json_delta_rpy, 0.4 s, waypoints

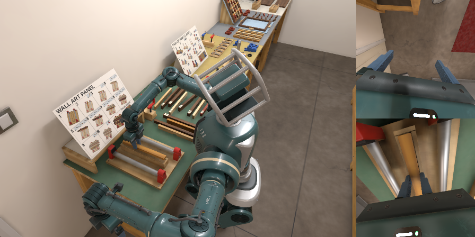R 472 -32 89, -6 1 -100, -26 -97 0, 23. L 370 448 230, 0 -1 -100, -90 43 0, 110. Base. Camera 69 730 1059, 17 -71 -68, -97 -23 1

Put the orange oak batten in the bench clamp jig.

{"right": {"position": {"x": 4.0, "y": -1.2, "z": -12.7}, "rotation": {"roll": 0.1, "pitch": -0.1, "yaw": 0.0}, "grip": 0.00}, "left": {"position": {"x": -0.1, "y": 0.1, "z": 0.1}}, "base": {"forward": 0.1, "left": 0.1, "turn_left": 0.0}}
